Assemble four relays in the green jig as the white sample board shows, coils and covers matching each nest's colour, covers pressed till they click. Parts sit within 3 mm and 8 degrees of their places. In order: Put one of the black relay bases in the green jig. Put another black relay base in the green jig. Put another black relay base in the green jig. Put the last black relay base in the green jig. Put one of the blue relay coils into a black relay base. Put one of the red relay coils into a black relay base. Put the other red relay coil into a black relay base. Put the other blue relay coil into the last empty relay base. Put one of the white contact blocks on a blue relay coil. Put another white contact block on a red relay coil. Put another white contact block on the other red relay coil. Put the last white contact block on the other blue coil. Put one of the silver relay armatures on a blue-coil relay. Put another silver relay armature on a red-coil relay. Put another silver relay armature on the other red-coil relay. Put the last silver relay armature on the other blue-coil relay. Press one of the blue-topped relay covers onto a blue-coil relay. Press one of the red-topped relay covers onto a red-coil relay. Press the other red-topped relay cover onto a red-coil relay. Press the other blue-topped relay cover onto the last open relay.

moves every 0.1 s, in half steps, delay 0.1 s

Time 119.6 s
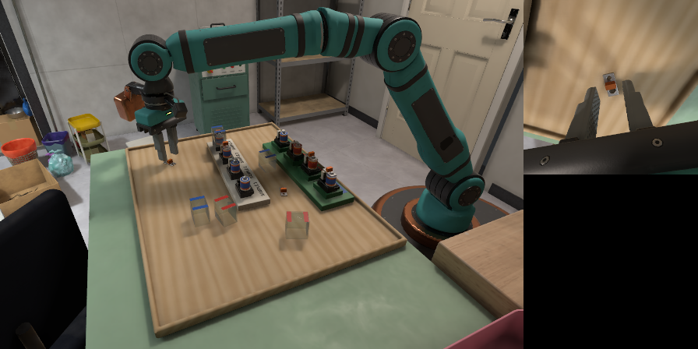C532 R441598424500600500449500414028

R501520502
hold
R502502500
hold
hold
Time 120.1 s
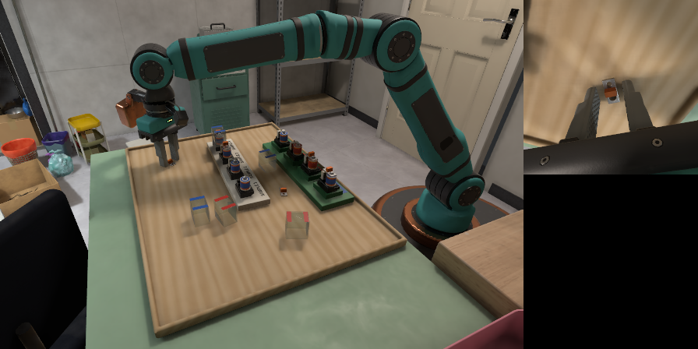C532 R441602424500600500449500414028

R502498500500500500480
hold
hold
hold
hold
R501496502500500500496
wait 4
R504478501500498500500
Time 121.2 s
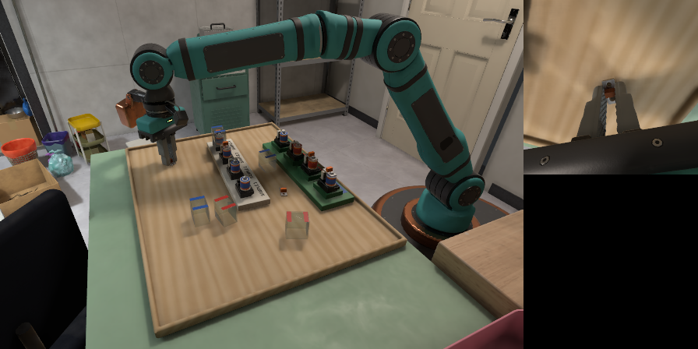C532 R441602424500600500449500414012

R510456500500492500500
R529422501500476500500
R551402500500456500500
R580408501500430500500
R600432502500410500500
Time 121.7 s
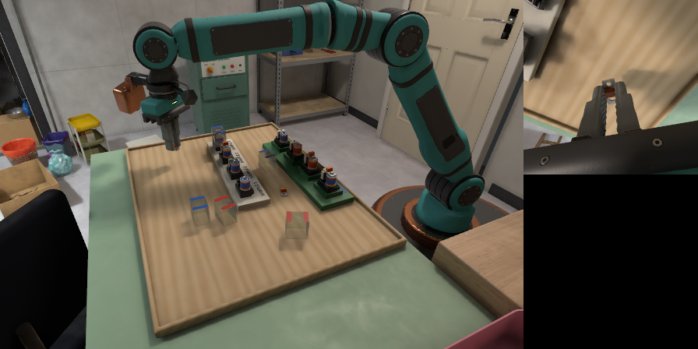C532 R447589424500600500465500406012

R615464503500396500500
R619484502500392500500
R621494502500388500500
R621496501498388500500
R621496501499388498500
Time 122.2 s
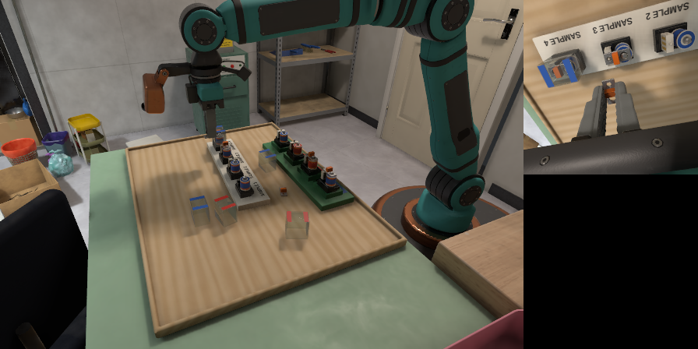C532 R472583424499600501543501410012

R621498502500390498500
R621498502500390498500
R621498502500390500500
R621496501499388498500
R619496502499390498500
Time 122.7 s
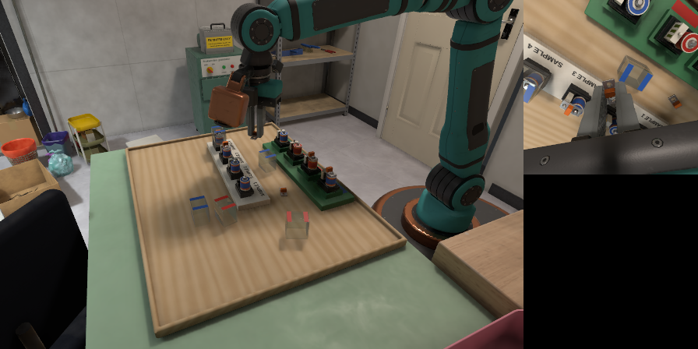C532 R498583424499600501596501473012

R609496502500402498500
R592498502500416498500
R564502501500442498500
R539508501500464498500
hold
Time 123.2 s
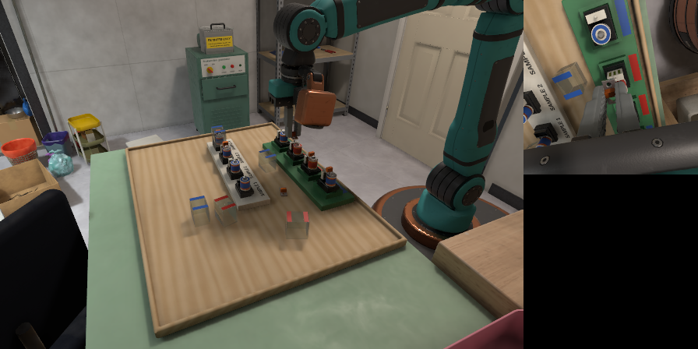C532 R518583425500600501593500536012

R508502502500494500500
hold
hold
R502498500
hold
R502502500
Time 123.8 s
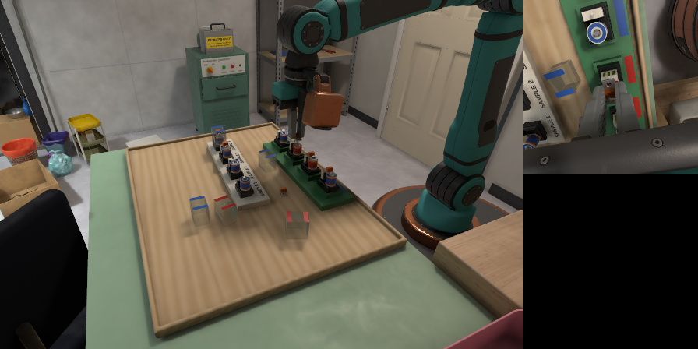C532 R520584425500600501591500541012

R502508500
R502512500
R502512500
R502510500
R501508502
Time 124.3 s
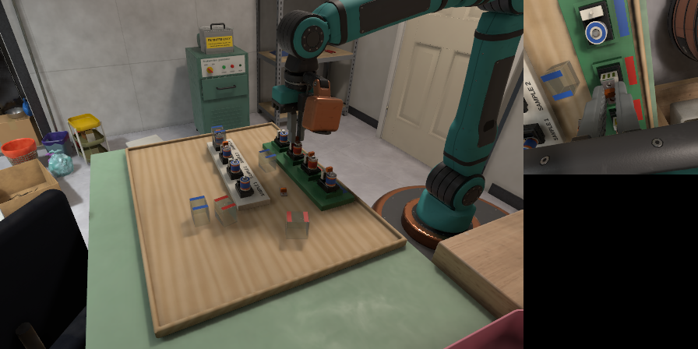C532 R520586424500600501591500540012

R501506502
hold
hold
R502498500500500500516
hold
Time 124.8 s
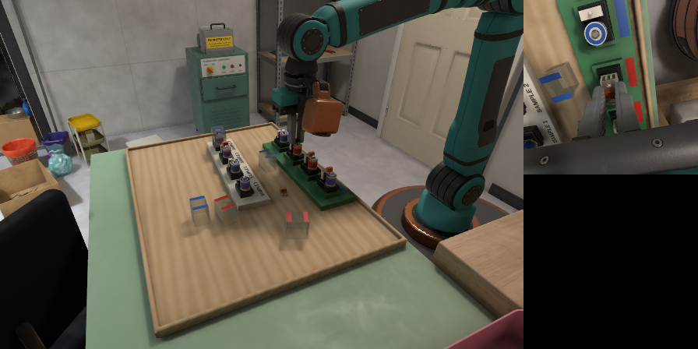C532 R520587425500600500591500540013

hold
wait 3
R500480500
R499462496500502500500
R495452478500508500500
R489460452500516500500
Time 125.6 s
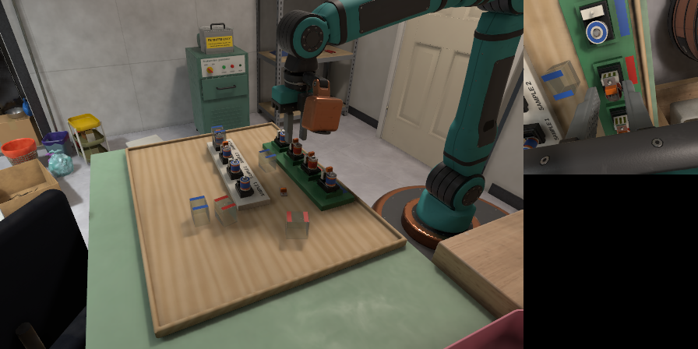C532 R519585424500600501592500540028

R478492414500528500500
R469526383500536500500
R467562373498540501500
R470582384498536501500
R481576417498528501500
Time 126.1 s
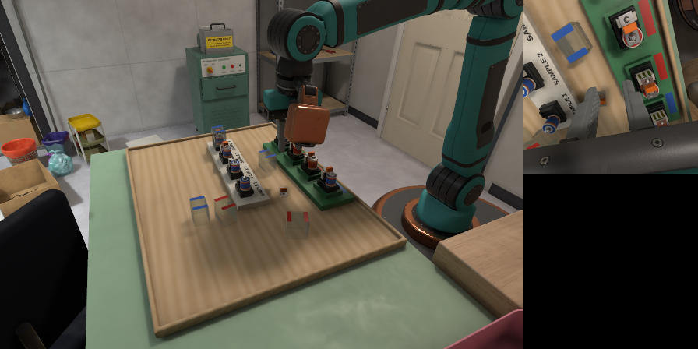C532 R514585405500600501598500521028

R489556450500516500500
R495530478
hold
R500500500498502501500
hold
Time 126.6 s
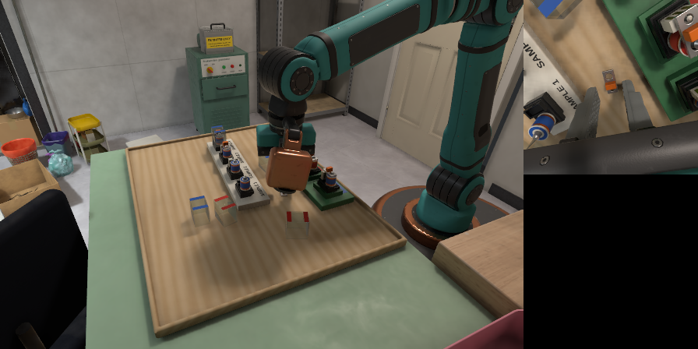C532 R511597394500600501600500508028

hold
R501510502
R503520503500498500500
R503524503
R501518502
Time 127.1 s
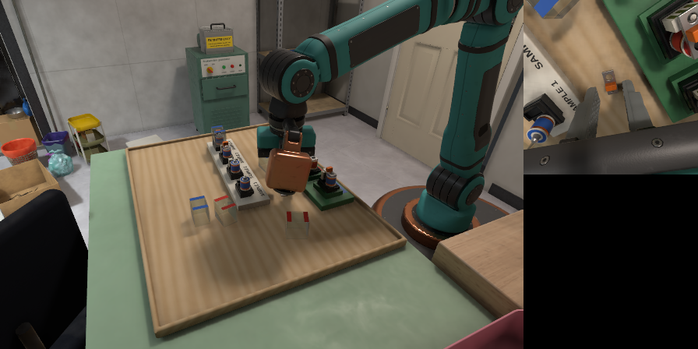C532 R511599394500600500600500507028

R501510502
hold
hold
hold
hold
hold
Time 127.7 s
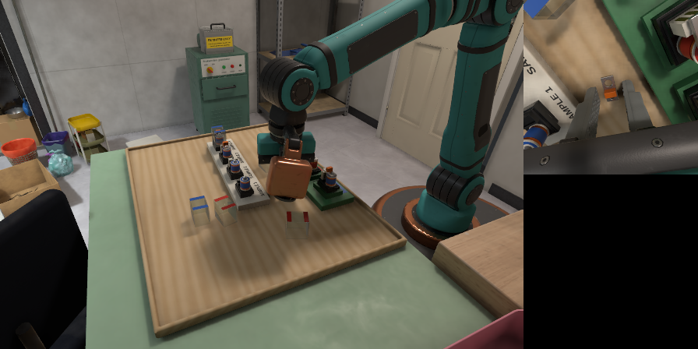C532 R511602394500600500600500508028

R502498500500500500480
hold
hold
hold
hold
R501496502500500500496
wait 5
R501496502
hold
hold
R501480504500502500500
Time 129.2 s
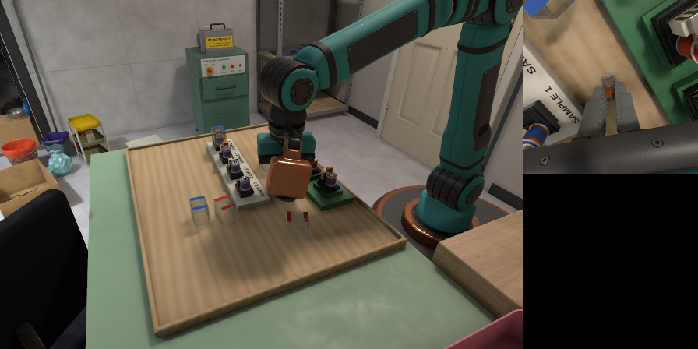C532 R511602394500600500600500508012

R501460506500508500500
R501426515500522500500
R502404525500540500500
R503404540500564502500
R504422552500584502500
